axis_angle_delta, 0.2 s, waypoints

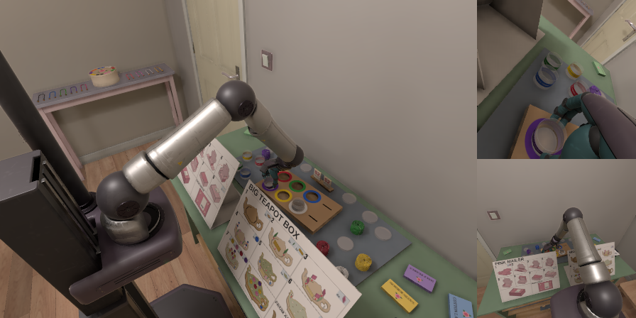R 585 130 56, -1 0 -100, 7 100 0, 44, tips 16 17 125, 24 77 126, 6 74 125, -10 43 56, -22 42 51. Base. Camera 113 -509 816, 36 70 -62, 86 -50 -7

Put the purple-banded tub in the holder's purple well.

position: 0.1 0.1 -0.2; rotation: -0.35 -0.89 -0.29 0.1; gripper: 5.2; thumb: -0.1 -0.5 0.0; index: -0.1 0.5 0.0; middle: 0.0 0.6 0.0; ring: 0.0 0.0 0.0; little: 0.0 0.0 0.0
base: 0.0 0.0 0.0
